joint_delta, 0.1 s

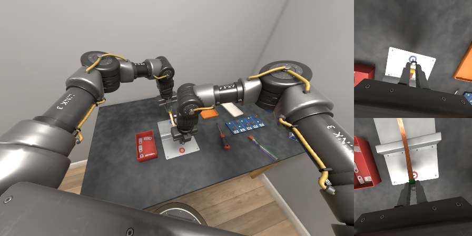R joints 97 -5 -104 99 -72 -2 165, 448 45 110, 11 6 -99, 50 -87 0, 14. L joints 96 13 -110 65 -70 9 -6, 654 163 111, 10 -3 -99, 49 -87 8, 14. Torso joints 733. Base. Camera 128 14 628, 67 12 -74, 18 -98 0

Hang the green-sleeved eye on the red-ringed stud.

R471487483441501522480486 L475447476427489544457486 B500500500
